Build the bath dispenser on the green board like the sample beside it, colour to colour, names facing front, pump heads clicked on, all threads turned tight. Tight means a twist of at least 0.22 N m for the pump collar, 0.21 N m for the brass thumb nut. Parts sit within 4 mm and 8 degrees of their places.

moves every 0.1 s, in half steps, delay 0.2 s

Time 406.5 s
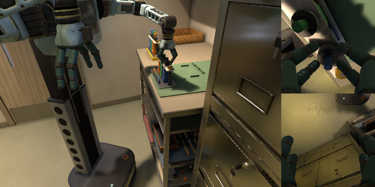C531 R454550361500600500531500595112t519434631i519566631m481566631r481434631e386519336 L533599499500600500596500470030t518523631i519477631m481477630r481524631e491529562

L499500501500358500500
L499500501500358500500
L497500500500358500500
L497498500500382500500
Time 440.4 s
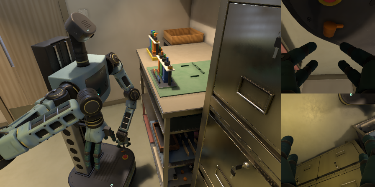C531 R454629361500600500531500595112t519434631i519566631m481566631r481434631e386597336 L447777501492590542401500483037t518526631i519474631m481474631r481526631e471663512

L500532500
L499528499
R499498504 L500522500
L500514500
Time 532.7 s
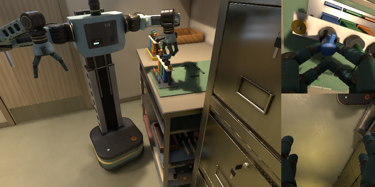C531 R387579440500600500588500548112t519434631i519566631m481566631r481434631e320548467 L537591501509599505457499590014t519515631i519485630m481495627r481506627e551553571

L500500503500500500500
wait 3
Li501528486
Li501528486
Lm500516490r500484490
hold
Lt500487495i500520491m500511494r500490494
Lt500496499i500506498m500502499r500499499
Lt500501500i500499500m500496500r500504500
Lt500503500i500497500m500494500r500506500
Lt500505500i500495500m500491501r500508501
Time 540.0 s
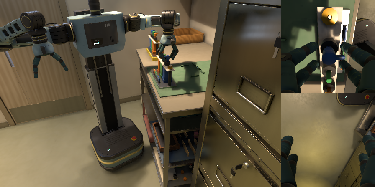C531 R387579440500600500588500548112t519434631i519566631m481566631r481434631e320548467 L533590500500600500401500486032t518526631i519477630m481477630r481525631e550553572

L611510532500488500500r500511503
L634542540500486500500
L649562544501484499500
L654568546500484497500
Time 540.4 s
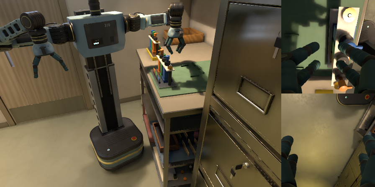C531 R387579440500600500588500548112t519434631i519566631m481566631r481434631e320548467 L546585503500600500402500481031t518524631i519477631m481477631r481524631e550551575

L656570545500484497500
L655570544500484497500
L655572547500484497500
L654572546499484496500
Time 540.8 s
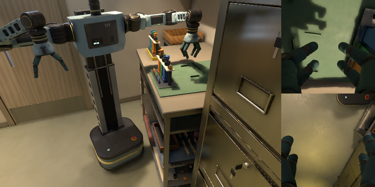C531 R387579440500600500588500548112t519434631i519566631m481566631r481434631e320548467 L575598511499600501404499471033t518525631i519475631m481475631r481525631e548552582

L654572546499484496500
L648574543499484496500
L629578539500486497500e513526429
L604578531501488496500
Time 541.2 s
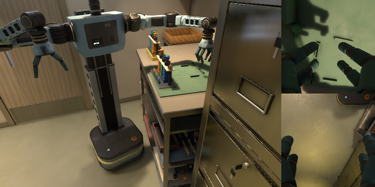C531 R387579440500600500588500548112t519434631i519566631m481566631r481434631e320548467 L600609518499600500407499462033t518525631i519475631m481475631r481525631e550555575

L567568520
L537552511500496494500
L513530504
hold
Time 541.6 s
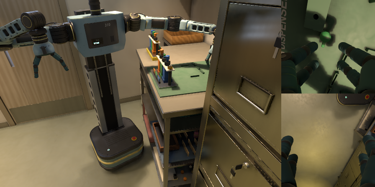C531 R388579440500600500588500548112t519434631i519566631m481566631r481434631e320548467 L614621522499600500410499457033t518525631i519475631m481475631r481525631e551559565

hold
hold
L499500501
hold
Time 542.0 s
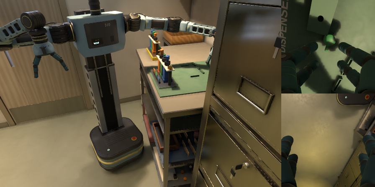C531 R387579440500600500588500548112t519434631i519566631m481566631r481434631e320548467 L615623522500600500410500457033t518525631i519475631m481475631r481525631e551560565

L499508501
L497522500
L496536499
L496542499
L496536501
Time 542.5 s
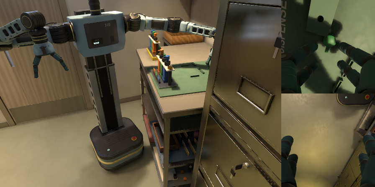C531 R387579440500600500588500548112t519434631i519566631m481566631r481434631e320548467 L615625522500600500410500457033t518525631i519475631m481475631r481525631e551560564

L497522503500500500500
hold
hold
hold
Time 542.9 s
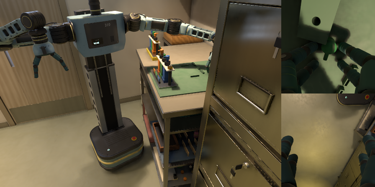C531 R388579440500600500588500548112t519434631i519566631m481566631r481434631e320548467 L614631522500600500410500457033t518525631i519475631m481475631r481525631e551562563

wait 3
L497498500
hold
hold
Lt500489500i500511500m500511500r500489500
Lt500495499i500507499m500507499r500493499
Lt500496500i500504500m500504500r500496500
Lt500495500i500505500m500505500r500495500
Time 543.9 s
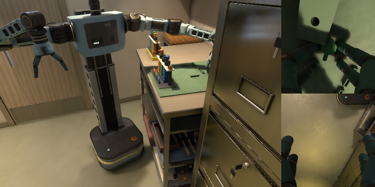C531 R387579440500600500588500548112t519434631i519566631m481566631r481434631e320548467 L614631522500600500410500457021t518518631i519481631m481481631r481519631e551562563

Lt500496500
Lt500495500
Lt500495498i500508497m500506498r500494498
Lt500489495i500518492m500515493r500486493
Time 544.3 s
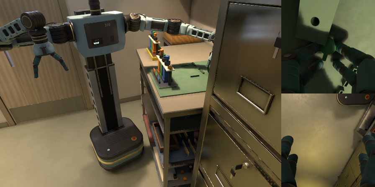C531 R387579440500600500588500548112t519434631i519566631m481566631r481434631e320548467 L614631522500600500410500457018t518517632i519482632m481485631r481515631e551562563

Lt500484492i500526487m500522488r500479489
Li500524489m500517491r500483492
L497494500t500484493i500525487m500513492r500487493
L497488500i500526486m500514492r500486492
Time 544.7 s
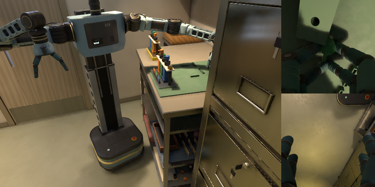C531 R387579440500600500588500548112t519434631i519566631m481566631r481434631e320548467 L614631522500600500410500457015t518515630i519484631m481495627r481506627e551562563

L487474499500494500500i500527486
L470454499500484500500
L443430498501468501500
L414410494501452501500
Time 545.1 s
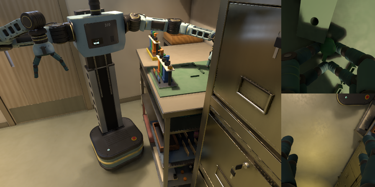C531 R388579440500600500588500548112t519434631i519566631m481566631r481434631e320548467 L613629522500600500410500456015t518515630i519484631m481495627r481506627e551562564

L385400492501438501500
L365402490504428501500
L351410487503424503500
L344420486503422503500
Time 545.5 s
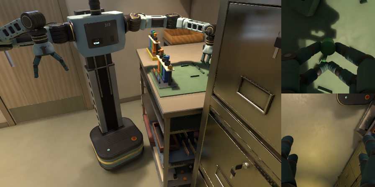C531 R387579440500600500588500548112t519434631i519566631m481566631r481434631e320548467 L597613520501600501429501430015t518515630i519484631m481495627r481506627e549554579

L339428486503420503500
L336434486503420503500
L334436487504420501500
L334438487504420501500
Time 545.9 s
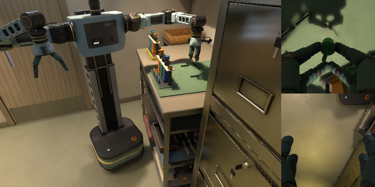C531 R387579440500600500588500548112t519434631i519566631m481566631r481434631e320548467 L575602518500600502461502408015t518515630i519484631m481495627r481506627e546550587

L334440487506422503500
L336442486506422503500
L350452488504430501500
L375468491504440501500
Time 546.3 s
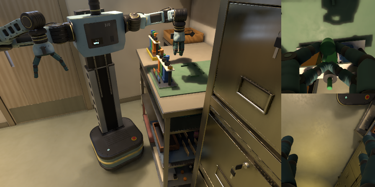C531 R387579440500600500588500548112t519434631i519566631m481566631r481434631e320548467 L548592515500600504505504400015t518515630i519484631m481495627r481506627e545548589

L409488493501456501500
L445504497503472503500
L470510499
L487508502500494503500
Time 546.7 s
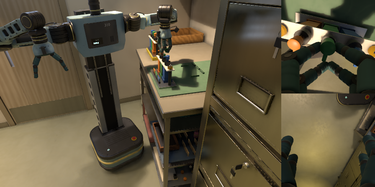C531 R387579440500600500588500548112t519434631i519566631m481566631r481434631e320548467 L528587513499600505536505407015t518515630i519484631m481495627r481506627e547550583

hold
hold
hold
hold
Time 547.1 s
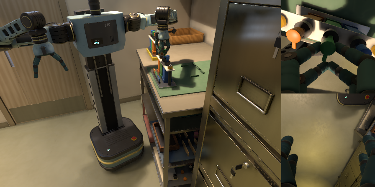C531 R387579440500600500588500548112t519434631i519566631m481566631r481434631e320548467 L526588513498600505540506409015t518515630i519484631m481495627r481506627e548550582

hold
hold
L501500501
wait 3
L499498499496498499500t500484493i500528485m500515491r500485492
L499498499494498497500t500483493i500529484m500516491r500484491
L499500499494498497500
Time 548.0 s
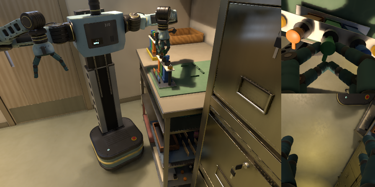C531 R387579440500600500588500548112t519434631i519566631m481566631r481434631e320548467 L526588513497600505540506409015t518515630i519484631m481495627r481506627e548550582

L499504499496498499500
L499506501t500482492m500516490
L499506501
L499506501
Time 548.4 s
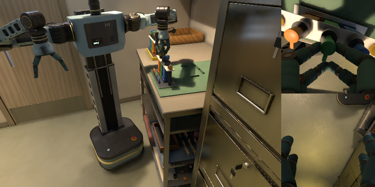C531 R387579440500600500588500548112t519434631i519566631m481566631r481434631e320548467 L526588512499600503541503409015t518515630i519484631m481495627r481506627e547550583

L499506501
L499508501
L500510503
L500510503
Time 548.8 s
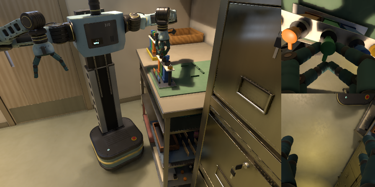C531 R387579440500600500588500548112t519434631i519566631m481566631r481434631e320548467 L526590512498600502542503409015t518515630i519484631m481495627r481506627e547550583

L499512501
L499512501
L499514501
hold
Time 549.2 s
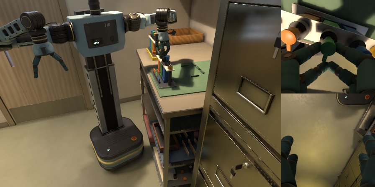C531 R387579440500600500588500548112t519434631i519566631m481566631r481434631e320548467 L526591512499600502542502409014t518515630i519485630m481495627r481506627e547550583

hold
L501508501
hold
hold
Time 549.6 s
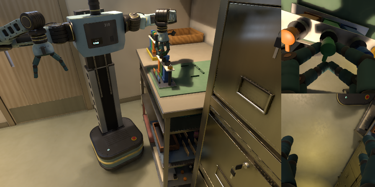C531 R387579440500600500588500548112t519434631i519566631m481566631r481434631e320548467 L526592512499600502542502409014t518515630i519485630m481495627r481506627e547550583

L503504503
L503500503
hold
hold
hold
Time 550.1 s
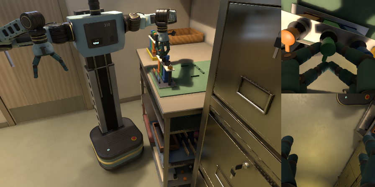C531 R387579440500600500588500548112t519434631i519566631m481566631r481434631e320548467 L526591512499600502542503409014t518515630i519485630m481495627r481506627e547550583

hold
L500500503500500500500
hold
hold
hold
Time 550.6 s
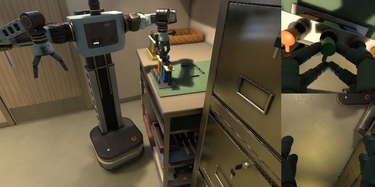C531 R387579440500600500588500548112t519434631i519566631m481566631r481434631e320548467 L526591512499600502542503409014t518515630i519485630m481495627r481506627e547550584

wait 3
Lm500515490r500485491
Lt500488495i500521490m500510494r500490494
Lt500496499i500506498m500501499r500499499
Lt500501500i500499500m500496500r500504500
Lt500503500i500497500m500494500r500506500
Lt500505500i500495500m500491501r500509501
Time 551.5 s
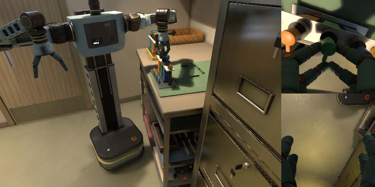C531 R387579440500600500588500548112t519434631i519566631m481566631r481434631e320548467 L526591512499600502542503409016t518516630i519484630m481494627r481506627e547550584

Lt500519500i500481500m500477503r500523503
Lt500525500i500475500m500470504r500530504
L499498501t500520500i500480500m500473503r500526503
Lr500517501
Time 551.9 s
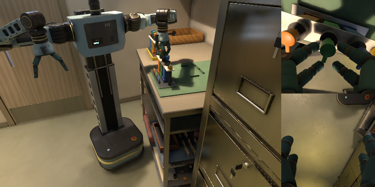C531 R387579440500600500588500548112t519434631i519566631m481566631r481434631e320548467 L526591512499600502542503409037t518527631i519474631m481480629r481520629e547550584

Li500496500
Lr500504500
hold
hold
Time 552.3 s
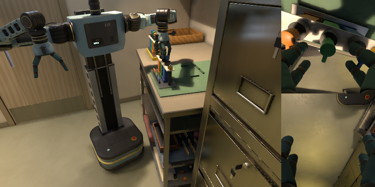C531 R387579440500600500588500548112t519434631i519566631m481566631r481434631e320548467 L526591512499600502542503409067t518542631i519458631m481459631r481541631e547550584

hold
L499502501
hold
L500500503
L500488503
L500474503500498500500
L500458503500490500500
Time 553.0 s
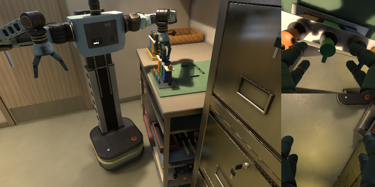C531 R387579440500600500588500548112t519434631i519566631m481566631r481434631e320548467 L526591512499600502542503409068t518542631i519458631m481458631r481542631e547550584

L500452503500476500500
L504460504499452499500
L507476507499430499500
L510496507499408499500
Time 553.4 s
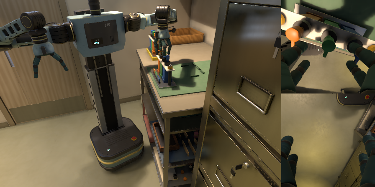C531 R387579440500600500588500548112t519434631i519566631m481566631r481434631e320548467 L526586513499600502546503411068t518542631i519458631m481458631r481542631e547550583

L511508508499394499500
L513518510499386499500
L513522510500388497500
L511530508499398499500
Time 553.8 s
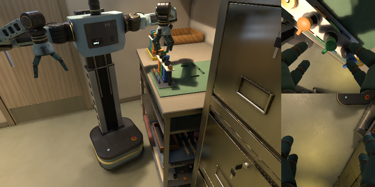C531 R387579440500600500588500548112t519434631i519566631m481566631r481434631e320548467 L528584513499600501581501441068t518542631i519458631m481458631r481542631e547549584

L510538507499414499500
L506554506499438499500
L504568504500462500500
L500576503500482500500
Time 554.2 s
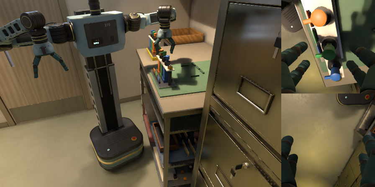C531 R387579440500600500588500548112t519434631i519566631m481566631r481434631e320548467 L530589514500600500600500497068t518542631i519458631m481458631r481542631e545548588

L500574503
L497560503
L499542504
hold
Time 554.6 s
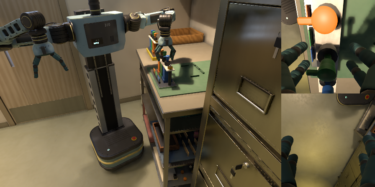C531 R387579440500600500588500548112t519434631i519566631m481566631r481434631e320548467 L531600515500600500599500514068t518542631i519458631m481458631r481542631e544548590

L499508501
hold
hold
hold
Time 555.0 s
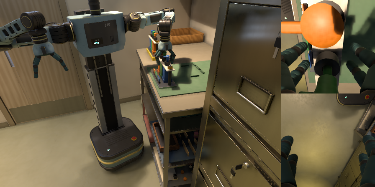C531 R387579440500600500588500548112t519434631i519566631m481566631r481434631e320548467 L530606515500600500599500514068t518542631i519458631m481458631r481542631e544548590

L499506501
L497512500
L497516500
L499516501
L499514501
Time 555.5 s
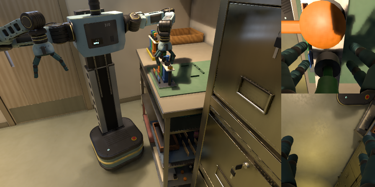C531 R387579440500600500588500548112t519434631i519566631m481566631r481434631e320548467 L530607515500600500599500514068t518542631i519458631m481458631r481542631e544548590

L500514503
L499514501
L499516501
L499520501
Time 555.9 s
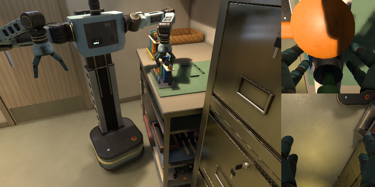C531 R387579440500600500588500548112t519434631i519566631m481566631r481434631e320548467 L530609514500600500599500514068t518542631i519458631m481458631r481542631e544548590

L501524501
L501526501
L501524501
hold
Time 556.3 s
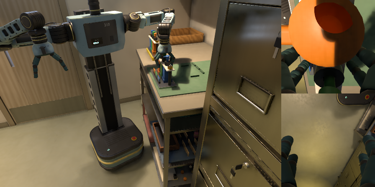C531 R387579440500600500588500548112t519434631i519566631m481566631r481434631e320548467 L530610515500600499599500514068t518542631i519458631m481458631r481542631e544548590

hold
hold
L501510501
L501494501
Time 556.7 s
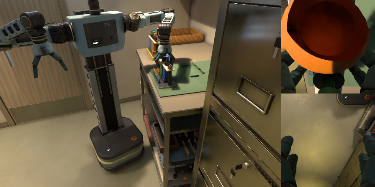C531 R387579440500600500588500548112t519434631i519566631m481566631r481434631e320548467 L530611514500600499599500514068t518542631i519458631m481458631r481542631e544548590

L501466501
L501434501
L499406501
L497392503
L497388503
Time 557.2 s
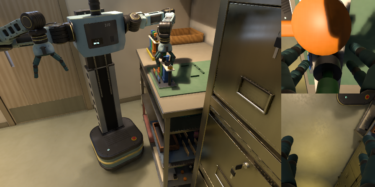C531 R388579440500600500588500548112t519434631i519566631m481566631r481434631e320548467 L531607514500600500599500514068t518542631i519458631m481458631r481542631e544548590

L499388501
L499388501
L499392501
L500410503
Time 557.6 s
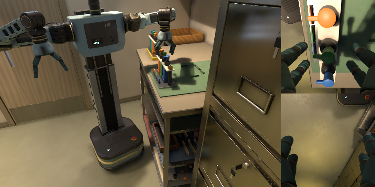C531 R387579440500600500588500548112t519434631i519566631m481566631r481434631e320548467 L530589514500600499599500514068t518542631i519458631m481458631r481542631e545547589

L500434503
L499462501
L499482501
hold
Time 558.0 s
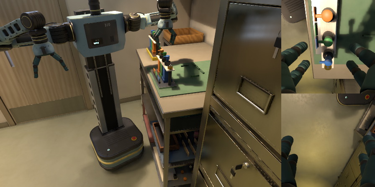C531 R387579440500600500588500548112t519434631i519566631m481566631r481434631e320548467 L530573514500600499599500514068t518542631i519458631m481458631r481542631e547549583

hold
hold
hold
hold
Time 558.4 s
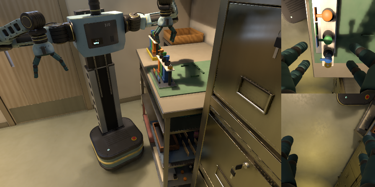C531 R387579440500600500588500548112t519434631i519566631m481566631r481434631e320548467 L530571514500600500599500514068t518542631i519458631m481458631r481542631e548549581

hold
hold
hold
hold
